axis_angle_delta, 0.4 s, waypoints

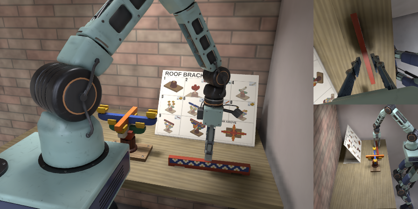R 387 -296 76, -1 1 -100, -100 -4 1, 39. Base. Camera -363 -284 524, 91 22 -35, 24 -97 0

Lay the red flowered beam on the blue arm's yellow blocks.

position: 0.1 -0.4 -4.2; rotation: 0.58 -0.40 -0.71 0.7
base: 0.0 0.0 0.0
